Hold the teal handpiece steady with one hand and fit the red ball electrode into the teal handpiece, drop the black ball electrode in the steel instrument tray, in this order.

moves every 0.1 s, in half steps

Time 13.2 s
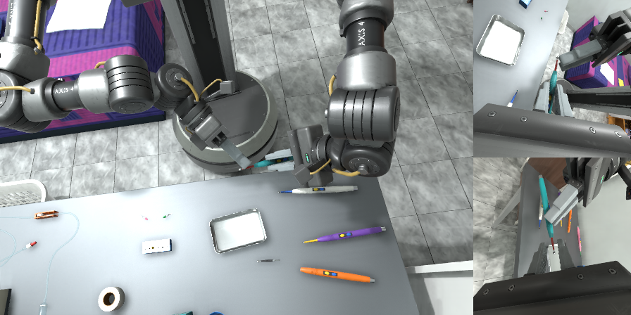C566 R491649312563558447523422442022e384611333 L504651313430569519482457589012e543586365

R479494476520512492503 L502500496498500499500
R495504457526516489500 L507504490493500496500
R507516443531518487500 L515510481485502494500
R514518438534518486500 L524514467475504492500
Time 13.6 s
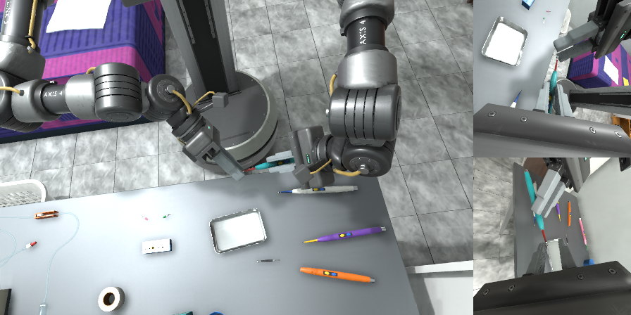C566 R489650305562562451512432428026e382611333 L505652311431571516482462591012e544586365

R514518438532520485500 L528518458469506491500
R513516439532520485500 L533520454465508489500
R512520441532520485503 L535520450464506488500
R513518439532518485500 L534518448464506488500
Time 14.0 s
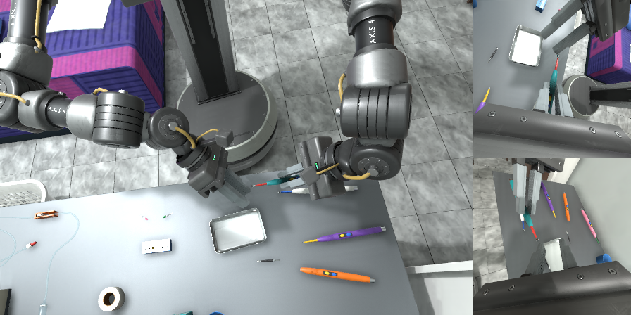C566 R492653292562566458495450414028e387612333 L511656302437578503484484597012e546586366

R513518439531518487500 L533524449464504488500
R515516440531518487500 L532536451465504489500
R515520440532520485500 L528550458471504492500e498540504
R516526439532520485500 L525564465479504493500e479548496
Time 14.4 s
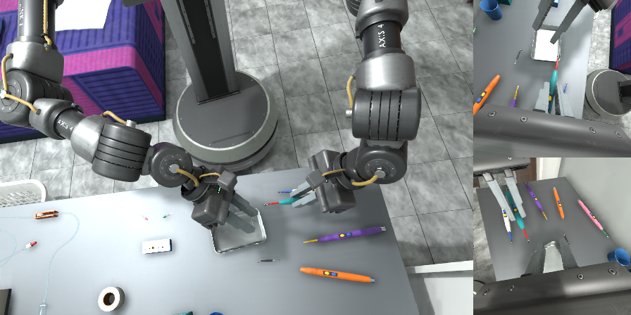C566 R495657280564569465480471406028e395612333 L517663293442581487488508599012e549591367

R513534439532520485503 L516564474487502495500e473548495
R513538439532520487500 L508552484e477538497
R512536450526516489500 L504534493496500498500e482528500
R509524464520512492500 L503520499e491516500
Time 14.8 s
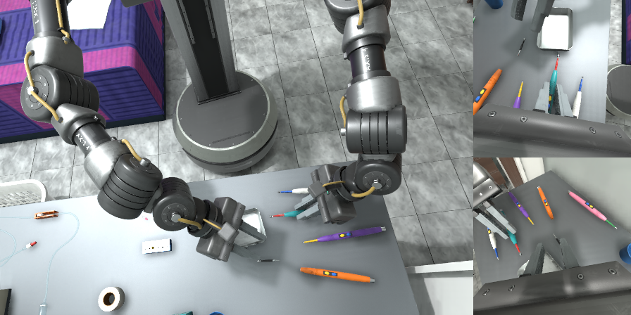C566 R498664269566570473467494406031e410610334 L519673289444581482489514598012e544598366

R504514479512508495500 L501512503e497510501
Le500504500
L499502502500500500514
hold
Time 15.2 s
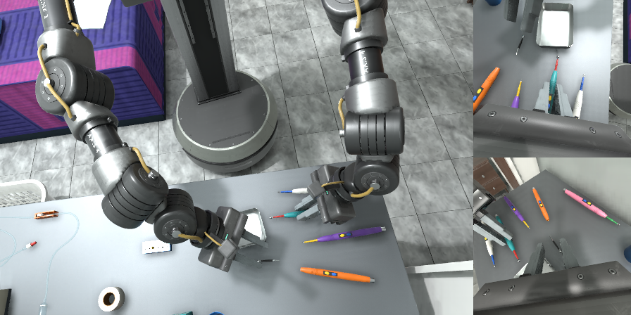C566 R498666266567569474464500407031e417608335 L520675289445581482489515598015e544599366

hold
L500498500
L500490500
L500476500e517480502
